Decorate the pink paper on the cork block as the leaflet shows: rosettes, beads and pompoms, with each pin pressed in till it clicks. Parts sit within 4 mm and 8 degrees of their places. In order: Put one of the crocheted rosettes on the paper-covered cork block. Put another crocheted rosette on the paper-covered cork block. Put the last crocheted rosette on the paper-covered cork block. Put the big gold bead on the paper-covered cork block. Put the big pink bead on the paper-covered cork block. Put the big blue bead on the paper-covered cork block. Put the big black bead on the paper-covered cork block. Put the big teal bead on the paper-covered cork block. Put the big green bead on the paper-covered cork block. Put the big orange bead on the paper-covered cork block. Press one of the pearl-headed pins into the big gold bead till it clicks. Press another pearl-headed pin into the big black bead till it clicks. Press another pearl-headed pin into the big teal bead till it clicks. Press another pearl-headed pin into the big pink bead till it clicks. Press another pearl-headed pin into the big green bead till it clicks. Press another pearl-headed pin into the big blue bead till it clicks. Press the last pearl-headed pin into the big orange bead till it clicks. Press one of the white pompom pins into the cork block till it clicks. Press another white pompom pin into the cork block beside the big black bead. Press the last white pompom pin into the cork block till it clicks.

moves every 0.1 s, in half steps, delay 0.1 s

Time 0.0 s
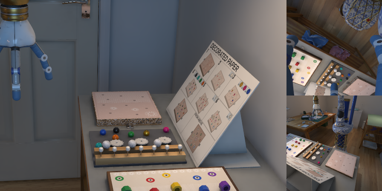C523 R436603508500600500481500598142t500418647i571541647m429541647e369517549

hold
B503501500
B510504499
B519507498
B528510498
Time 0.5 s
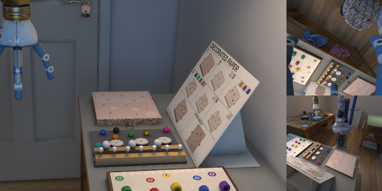C523 R438602509501600500481500598142t500418647i571541647m429541647e370517550

B535513498
B540515497
B543516496
B543516496
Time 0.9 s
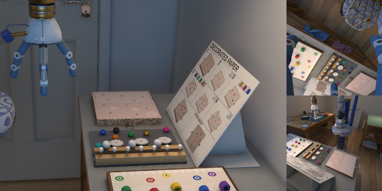C523 R452603517500600500482500598142t500418647i571541647m429541647e383517557

B541515497
B536513497
B530511498
B522508498
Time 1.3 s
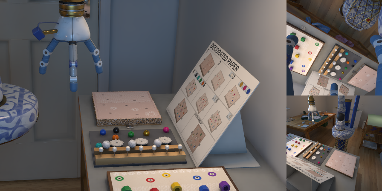C523 R467603525500600500483500598142t500418647i571541647m429541647e399517566

B513505499
hold
hold
hold
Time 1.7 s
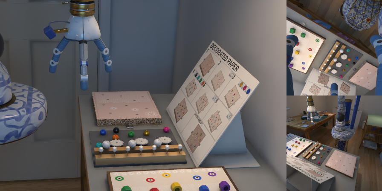C523 R471603528500600500483500599142t500418647i571541647m429541647e405517570

hold
hold
hold
R504506507500496500500t500502500i498499500m502499500
R509514516500494500500t500508500i493496500m507496500
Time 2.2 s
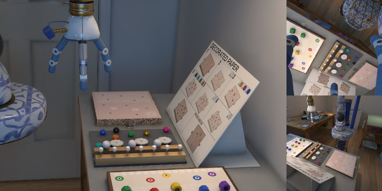C523 R471603528500600500483500599142t500418647i571541647m429541647e405517570

R514522522500490500500t500512500i490494500m510494500
R516526525500488500500t500511500i491495500m509495500
R516528530500486500500t500509500i491495500m509495500
R517528532500486500500t500506500i491495500m509495500
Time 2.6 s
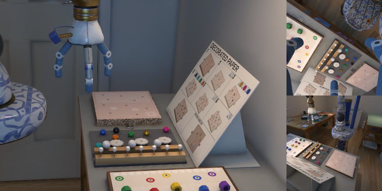C523 R474607532500600500476500597125t500429647i561535647m439535647e407517570

R518528529500488500500t500505500i491495500m509495500
R518528529500488500500t500505500i491495500m509495500
R516528530500486500500t500506500i491495500m509495500
R516528530502486499500t500507500i491495500m509495500
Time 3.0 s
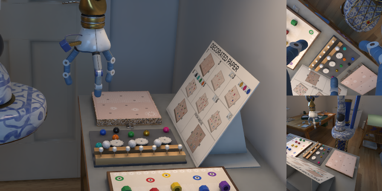C523 R477613538500600500467500594105t500437647i551530647m449530647e410518572

R518528529502488499500t500508500i490494500m510494500
R518528529500488500500t500508500i490494500m510494500
R516528530500486500500t500508500i490494500m510494500
R515528528499486498500t500508500i490494500m510494500
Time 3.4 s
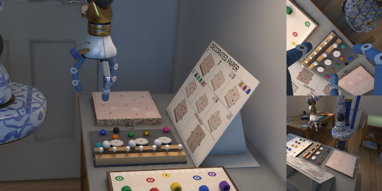C523 R481619545499600500458500591082t500446647i540523647m460523647e415519574

R515528528500488500500t500509500i489494500m511494500
R518528529500488500500t500511500i495497500m505497500
R518528529502486499500t500512499i495497499m505497499
R517526527502486499500t500513500
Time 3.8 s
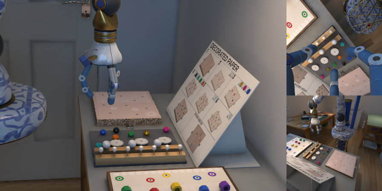C523 R484625551499600500450500586058t500456647i529517647m471517647e420520576

R513522525500490500500t500505498i490494497m510494497
R511518521499492498500t500501500i499499500m501499500
R506510511t500502500i499499500m501499500
Rt500511498i493496497m507496497
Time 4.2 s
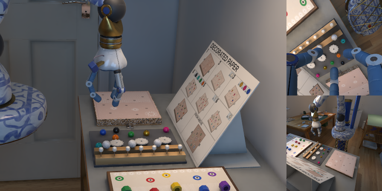C523 R487630556500600500443500582042t500466646i523513645m477513645e424521578

Rt500501501i502502501m498502501
Rt500500501i503502501m497502501
R500500500500502500500t500497501i504502502m496502502
R502504504500510500500t500501500
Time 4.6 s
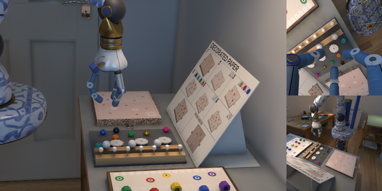C523 R488631556500600500442500582041t500470647i524514646m476514646e424522578

R504510507500520500500
R506516508500530500500
R507518510500536500500
R507518510500538500500
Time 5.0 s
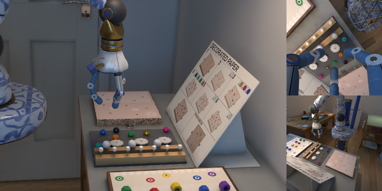C523 R489633558500600500454500589042t500471647i525514646m475514646e426522580

R506518511500538500500
R506520511500540500500
R507518510500540500500e519510519
R508518511502538499500e519510522
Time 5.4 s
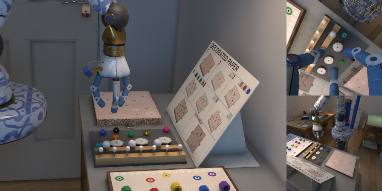C523 R490637560500600500481500598042t500471647i525514646m475514646e429524582

R508518511500538500500e518510517
R507520510500538500500e517512516
R507520510500538500500
R506520511500538500500
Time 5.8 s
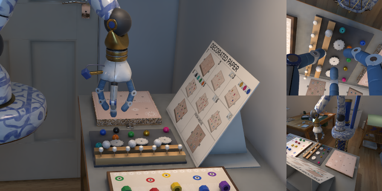C523 R492641562500600500509500600042t500471647i525514646m475514646e433526586

R507522510500538500500
R507526510500538500500
R508528511500538500500
R507532512500538500500
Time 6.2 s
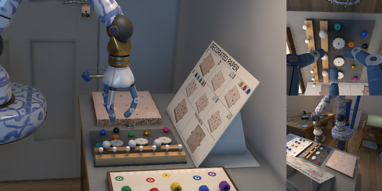C523 R493646564500600500536500593042t500471647i525514646m475514646e438529590

R506540511500538500500
R507552510499536498500
R506560508499532498500
R503554505502522499500e536530512
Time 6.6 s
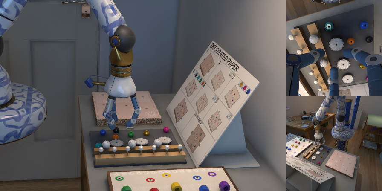C523 R495655567500600500561500580042t500471647i525514646m475514646e444534593

R501540502502510499500e526522506
R500520500
hold
hold
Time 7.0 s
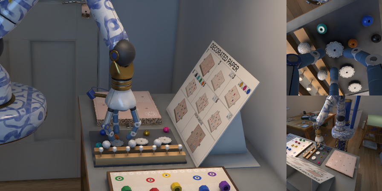C523 R495664567500600500568500573042t500471647i525514646m475514646e450539595

hold
hold
R495506503
R490514503
R492524502
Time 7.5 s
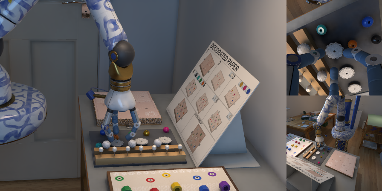C523 R494665568500600500568500573042t500471647i525514646m475514646e450539595

R496532500
R498528501
R498520501
Ri500501500
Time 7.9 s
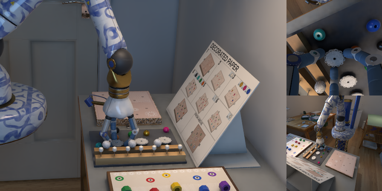C523 R494670568500600500568500573041t500471647i525514646m475514646e453542594

R500504500
hold
Rt500505500i497498500m504498500
Rt500503499i496498499m504498499
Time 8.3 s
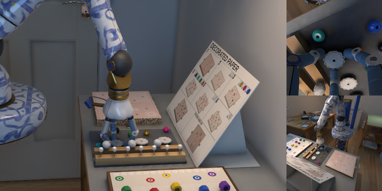C523 R494671568500600500568500573042t500471647i525515646m475514646e453542594

Rt500503499i496497499m504498499
Rt500503499i495497499m504498499
Ri496497499
Ri496498499
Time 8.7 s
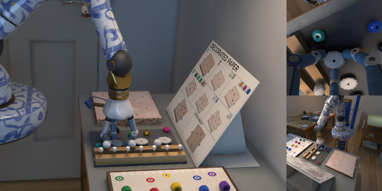C523 R494671568500600500568500573036t500474646i523513646m477513646e453542594

hold
hold
R500494500
R500482500
R500462504
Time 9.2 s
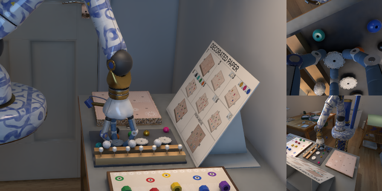C523 R494670568500600500568500573036t500474646i522513646m478513646e453542594

R499438514
R500434534
R501446561
R502466585e461490546
